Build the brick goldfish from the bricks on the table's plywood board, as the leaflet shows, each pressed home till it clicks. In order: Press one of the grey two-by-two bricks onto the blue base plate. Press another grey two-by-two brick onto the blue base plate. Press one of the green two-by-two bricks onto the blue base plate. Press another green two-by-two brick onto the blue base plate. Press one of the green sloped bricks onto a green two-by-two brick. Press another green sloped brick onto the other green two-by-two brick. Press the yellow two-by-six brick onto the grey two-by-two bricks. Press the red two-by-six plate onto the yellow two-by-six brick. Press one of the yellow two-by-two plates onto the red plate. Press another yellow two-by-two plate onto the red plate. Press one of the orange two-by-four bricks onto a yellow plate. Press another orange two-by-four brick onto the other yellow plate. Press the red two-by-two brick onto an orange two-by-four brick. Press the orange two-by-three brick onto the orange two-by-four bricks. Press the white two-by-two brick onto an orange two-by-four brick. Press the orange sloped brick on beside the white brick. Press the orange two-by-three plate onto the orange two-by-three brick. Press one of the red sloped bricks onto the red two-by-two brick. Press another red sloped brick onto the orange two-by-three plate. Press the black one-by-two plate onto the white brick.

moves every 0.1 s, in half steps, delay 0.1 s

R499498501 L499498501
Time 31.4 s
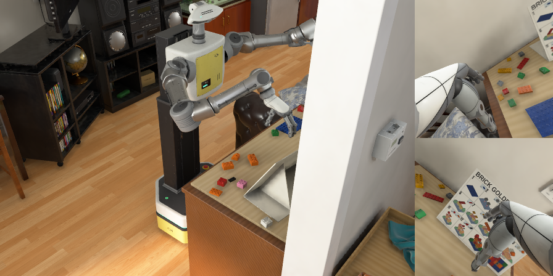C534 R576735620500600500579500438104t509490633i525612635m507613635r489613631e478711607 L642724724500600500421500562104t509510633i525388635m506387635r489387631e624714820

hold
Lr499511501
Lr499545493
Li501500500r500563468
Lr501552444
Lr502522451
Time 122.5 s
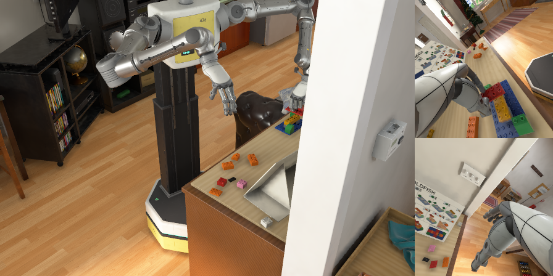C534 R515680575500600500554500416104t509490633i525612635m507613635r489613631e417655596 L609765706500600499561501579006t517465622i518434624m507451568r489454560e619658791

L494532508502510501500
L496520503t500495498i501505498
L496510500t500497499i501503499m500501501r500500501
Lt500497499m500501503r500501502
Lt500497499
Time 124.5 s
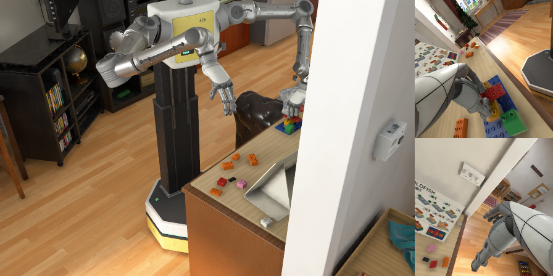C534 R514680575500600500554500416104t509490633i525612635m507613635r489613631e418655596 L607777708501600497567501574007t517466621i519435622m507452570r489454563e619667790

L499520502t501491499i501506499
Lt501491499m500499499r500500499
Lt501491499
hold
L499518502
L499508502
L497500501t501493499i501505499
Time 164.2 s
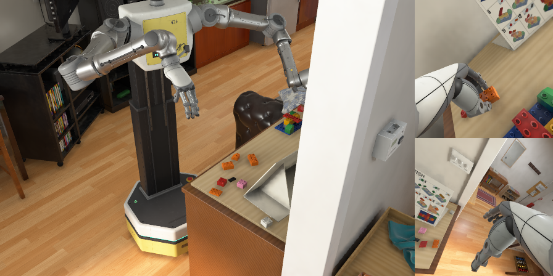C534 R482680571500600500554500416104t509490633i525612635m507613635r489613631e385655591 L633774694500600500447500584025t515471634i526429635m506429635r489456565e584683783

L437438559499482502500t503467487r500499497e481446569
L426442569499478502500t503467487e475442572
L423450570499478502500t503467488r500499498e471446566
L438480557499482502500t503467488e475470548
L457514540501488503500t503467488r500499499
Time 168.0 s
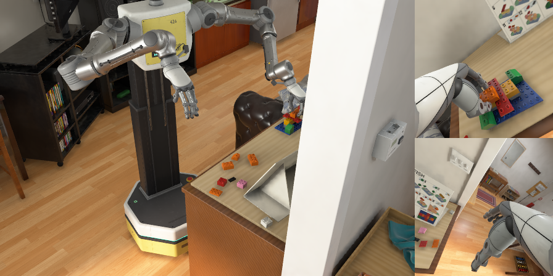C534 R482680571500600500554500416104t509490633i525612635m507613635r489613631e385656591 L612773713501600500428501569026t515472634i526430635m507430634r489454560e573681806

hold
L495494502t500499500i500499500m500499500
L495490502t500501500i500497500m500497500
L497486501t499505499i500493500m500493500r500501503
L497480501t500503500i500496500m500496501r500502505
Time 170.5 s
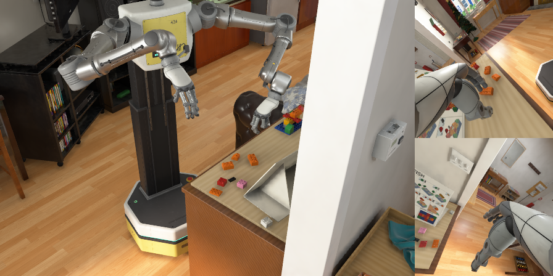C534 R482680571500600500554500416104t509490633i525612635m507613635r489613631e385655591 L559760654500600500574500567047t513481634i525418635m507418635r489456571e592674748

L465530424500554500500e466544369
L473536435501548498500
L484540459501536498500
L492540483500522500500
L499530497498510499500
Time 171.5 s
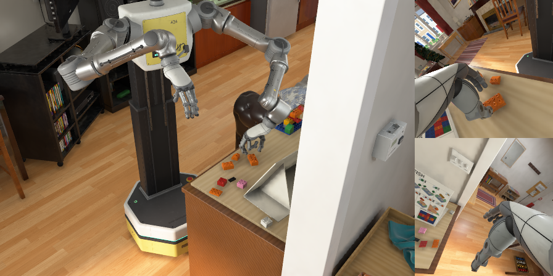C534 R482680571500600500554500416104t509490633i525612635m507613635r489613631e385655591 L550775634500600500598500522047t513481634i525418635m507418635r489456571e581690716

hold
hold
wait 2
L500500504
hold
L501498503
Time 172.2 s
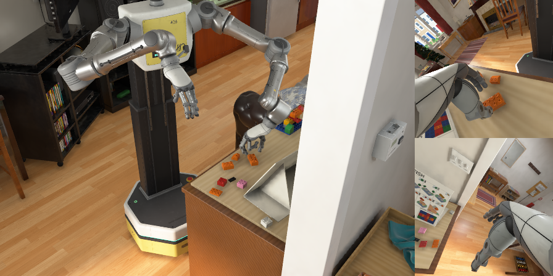C534 R482680571500600500554500416104t509490633i525612635m507613635r489613631e385655591 L550775634500600500598500522047t513481634i525418635m507418635r489456571e581690716

hold
hold
L501510503
L503524504
L502532505
L501534503t500499500i500501500m500501500
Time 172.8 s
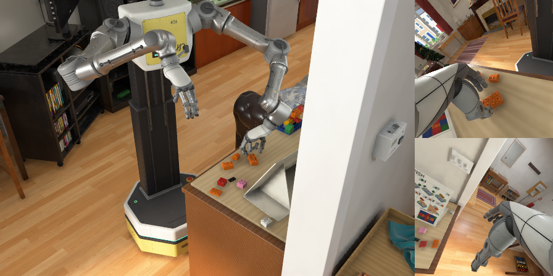C534 R482680571500600500554500416104t509490633i525612635m507613635r489613631e385655591 L551778634500600500598500522047t513481634i525418635m507418635r489456571e580691716

L499530502t501495500i500504500m500505500
L499522502501498498500
L498512504i500504500m500505500
L498506504t500497500i500504500m500505500e494502489
L499502502i500504500m500505500e496500489
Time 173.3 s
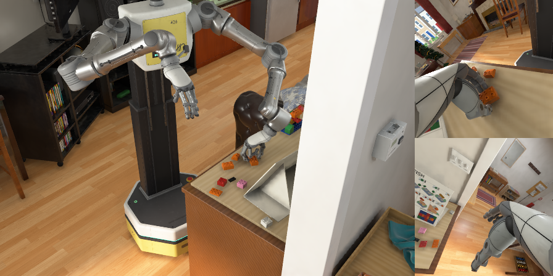C534 R482680571500600500554500416104t509490633i525612635m507613635r489613631e385655591 L551785635500600501597500523038t514477634i525422635m507423635r489456571e578696715

Lt500497500i500504500m500505500e495502491
Lt500497500i500504500m500505500
Lt500497500i500504500m500505500
Lt500502500i500504500m500499500
L498490504i500504500
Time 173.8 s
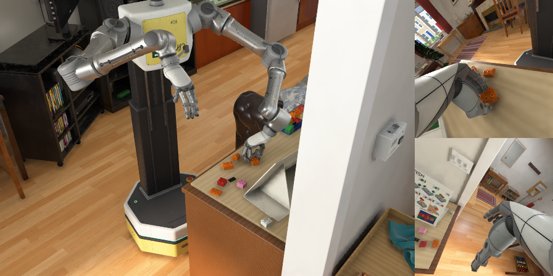C534 R482680571500600500554500416104t509490633i525612635m507613635r489613631e385655591 L551786635500600500597500523029t514474634i525428635m507430636r489456571e578695715

L498480504t501487498i500504499m500507498r500500499
L502464505500502500500t503472493i499509497m499514495r500500497
L507452512500504500500t504463487i498514495m499517493
L521444532500512500500t504466487i498515494m499517492r500500497
L534442551499522502500t504466487i498517494m499519492r500500497e525460527
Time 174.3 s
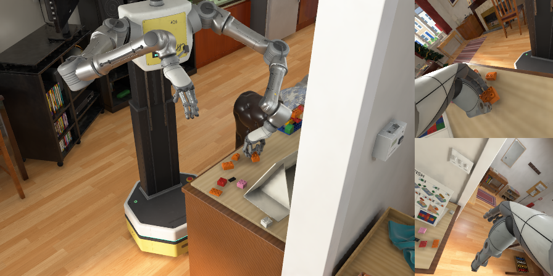C534 R482680571500600500554500416104t509490633i525612635m507613635r489613631e385655591 L552779636501600500598499521026t515472634i526430635m507430635r489456568e580692717

L551444570499530502500t503466487r500500497
L561452586502536501500t503466488r500500497
L566458595504540500500t503466487r500499497
L570460597503542499500t503466487r500499497e519464540
L572464597502544501500t503466487r500499497e516464541
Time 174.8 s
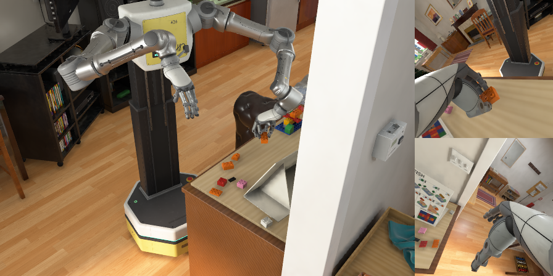C534 R482680571500600500554500416104t509490633i525612635m507613635r489613631e385655591 L566765655501600500600499493025t515472634i526430635m506431635r489456564e588681730

L573466600504544502500t503466487r500499498e513468539
L571470599504544500500t503466487e510470540
L571472599503544499500t503466487r499498499e509468542
L572476602503544499500t503466487
L572482602503542499500t503466487
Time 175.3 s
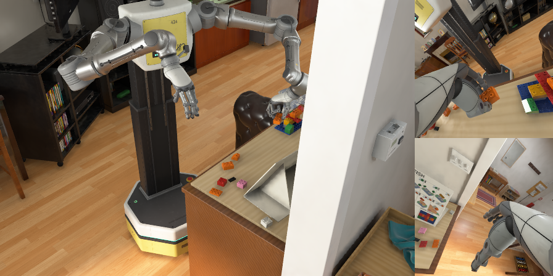C534 R482680571500600500554500416104t509490633i525612635m507613635r489613631e385656591 L586757681501600499588499453025t515472634i526430635m506431635r489454561e592670744

L564500594503536499500t503466487
L555520581503530499500t503466487
L535538552503518499500t503466487
L516548523t503466487
L502540505t503466487
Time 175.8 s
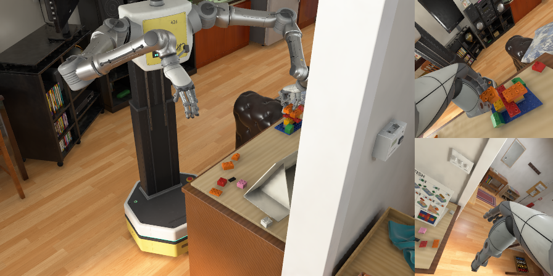C534 R482680571500600500554500416104t509490633i525612635m507613635r489613631e385656591 L602759703500600500571499430025t515472634i526430635m506431635r488453560e593668755

L497524501t503466487
L497510501t503466487
L496504503t503466487
Lt503466487
Lt503466487
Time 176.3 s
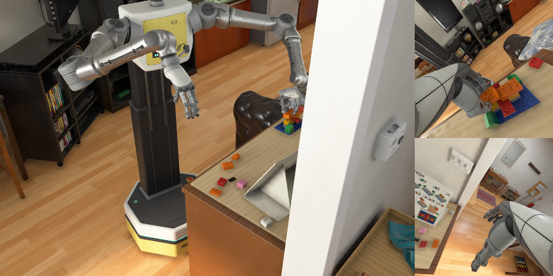C534 R482680571500600500554500416104t509490633i525612635m507613635r489613631e385656591 L602766704501600500571500429025t515472634i526430635m506431635r488453560e592672753

Lt503466487
Lt503466487
Lt503466487
Lt503466487
Lt503466487
Lt503466487
L497498501t503466487
Lt503466487
L496498500t503466487
Lt503466487e501498489
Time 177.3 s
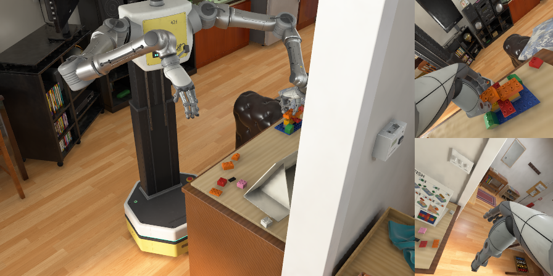C534 R482680571500600500554500416104t509490633i525612635m507613635r489613631e385656591 L602766704501600500571500429025t515472634i526430635m506431635r488453560e592672753

Lt503466487
Lt503466487
L497500501497502505500t503466487
L496504503491502514500t502466487
L495510502489502515500t502466487
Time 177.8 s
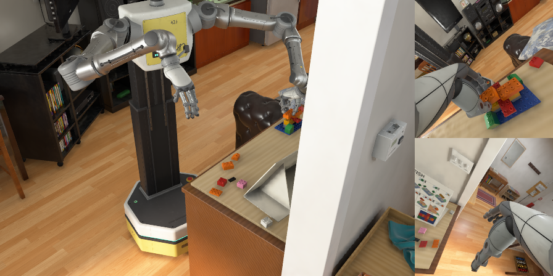C534 R482680571500600500554500416104t509490633i525612635m507613635r489613631e385656591 L602766704499600500570500429025t515472634i526430635m506431635r488453560e592672753

L496514503494502508500t502466487
L496514503t502466487
L498512504t502466487
L499510502t502466487i497517495
L499508502t502466487m500519491
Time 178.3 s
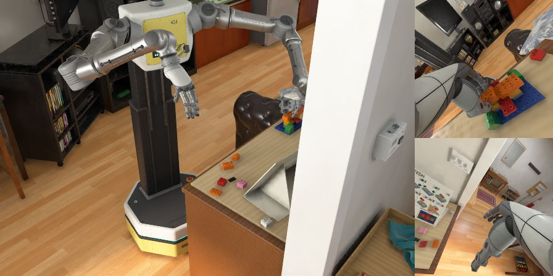C534 R482680571500600500554500416104t509490633i525612635m507613635r489613631e385656591 L602770704492600495569502428025t515472634i526430635m506431635r488453560e592675753

L497506501t502466487
L497504501t502466487
L497504501t502465487
L497506501t502465487
L497510501t502465487m498518492
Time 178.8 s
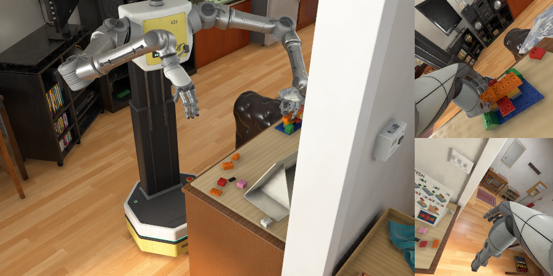C534 R482680571500600500554500416104t509490633i525612635m507613635r489613631e385655591 L602772704492600495569502428025t515472634i525430635m508431635r488453560e591676752

L497516501t502465487
L497520501t502466487
L497520501t502466487
L496520503t504465487i498516494
L497520501t504465487
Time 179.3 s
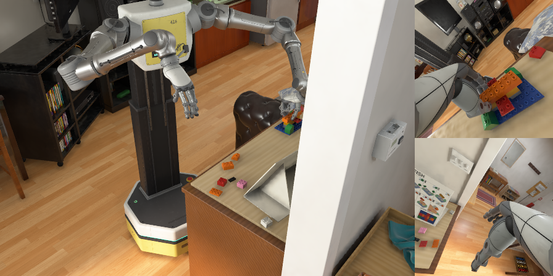C534 R481680571500600500554500416104t509490633i525612635m507613635r489613631e385656591 L602773704493600495569502428025t515472634i525431635m508431635r488453560e591677752

L497520501t504465487
Lt504465487
Lt504465487
L497514501t502482495i499508498m499509497
L497502501t500499500i500500501m500501500
L497498501t500501500i500499500m500499500
L497498501
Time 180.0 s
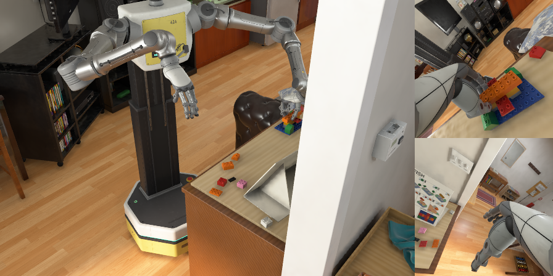C534 R482680571500600500554500416104t509490633i525612635m507613635r489613631e385656591 L602773704492600495569502428027t515473634i526430635m507430635r488453560e591677752

L497494501
L497492501i500500499
L497488501t500503500i500496500m500497500
L497482501t499506500i500491501m500490500r500502504
L496472500500498500500t500503500i500494501m500493500r500502505
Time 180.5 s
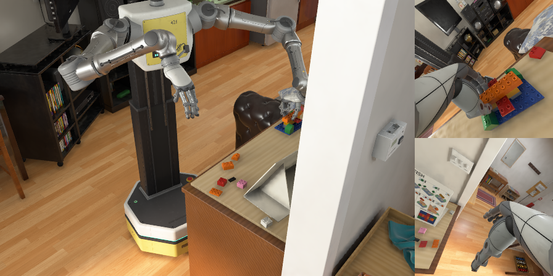C534 R482680571500600500554500416104t509490633i525612635m507613635r489613631e385655591 L602772704492600495569502428031t514475634i526428635m508428635r488453560e591676753

L494460499500494500500t500503500i500494500m499494500r500501506
L481456484500486500500t500502500i500496500m499496500r501501506e504476495
L460464464500476500500r501501505
L437476442500470500500r500501504
L420490425501466498500r500501502
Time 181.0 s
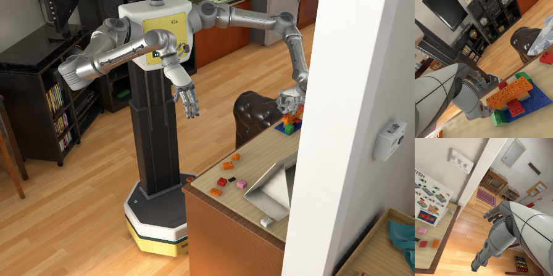C534 R482680571500600500554500416104t509490633i525612635m507613635r489613631e385655591 L597763700493600494577501436046t513481634i526418635m507418635r489456569e592671754

L412498415503462499500
L412502410500462500500e497518450
L412506408500460500500
L413504407500458500500
L413504407500458500500
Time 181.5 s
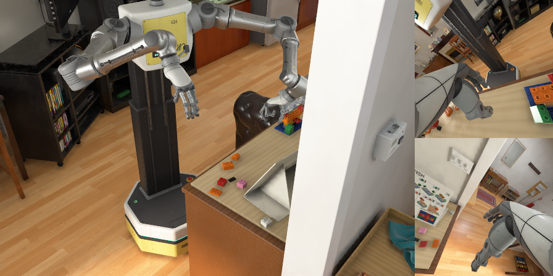C534 R482680571500600500554500416104t509490633i525612635m507613635r489613631e385655591 L576763677497600495594501466047t513481634i526418635m507417635r489457571e592674745

L416502406500458500500
L419502405499456502500e486522445
L421502404498454499500e485518442
L423500405498454499500e482520443
L423500405500454500500e480520440
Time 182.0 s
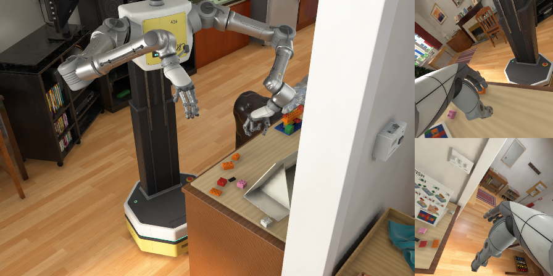C534 R482680571500600500554500416104t509490633i525612635m507613635r489613631e385655591 L554764651500600496600500506047t513481634i526418635m507417635r489457571e588680731

L426498404500452500500e477518436
L424498403497452501500e473516435
L426496404497452501500
L426496404498452499500
L426496404498452499500
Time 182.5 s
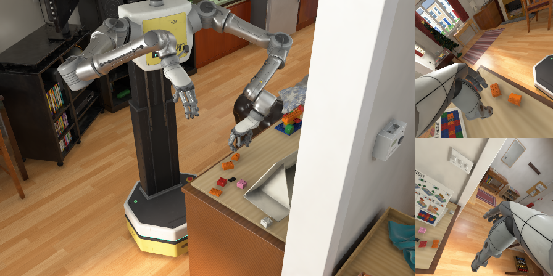C534 R482680571500600500554500416104t509490633i525612635m507613635r489613631e385655591 L534764624501600499588500548047t513481634i526418635m507417635r489457571e582684714

L427494402497454501500
L432502409497454501500
L440518421497454501500
L456532442497462501500
L476544471498476499500
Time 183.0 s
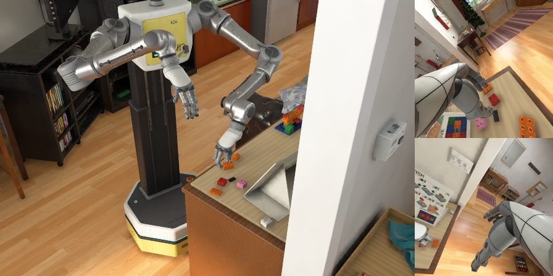C534 R482680571500600500554500416104t509490633i525612635m507613635r489613631e385655591 L516765599500600501559499581047t513481634i526418635m507417635r489457571e568693696

L493544492496488498500
L499534502
L503520504
L501508503
L499502502
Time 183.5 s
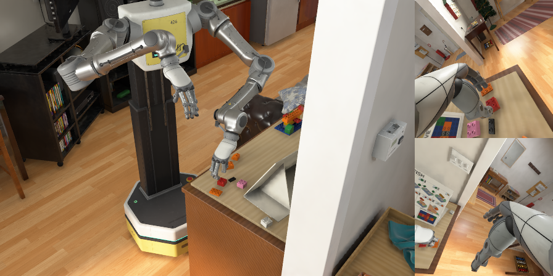C534 R482680571500600500554500416104t509490633i525612635m507613635r489613631e385655591 L513774595500600500549500587047t513481634i526418635m507417635r489457571e561702695

hold
hold
hold
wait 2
L502498505
hold
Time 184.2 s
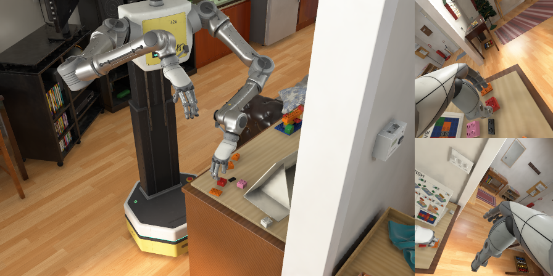C534 R482680571500600500554500416104t509490633i525612635m507613635r489613631e385655591 L513775595500600500549500587047t513481634i526418635m507417635r489457571e561703695

hold
hold
L505504504
L507508503500498500500
L507512503
L507516503
